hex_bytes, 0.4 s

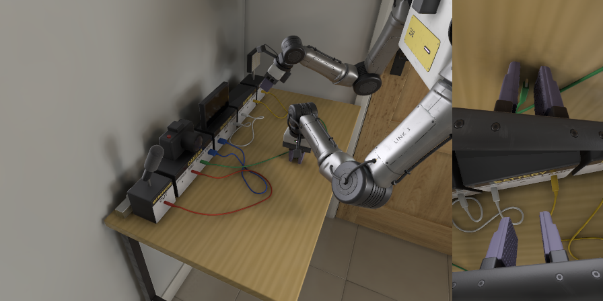R 145 553 1101, -44 87 23, 46 0 89, 30. L 228 697 834, 0 100 0, -90 0 43, 21. Base. Camera 1493, -1 62 78, 100 2 0

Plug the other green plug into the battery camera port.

7FB8077FF80480A803B7E800800800800800800FFF800800800
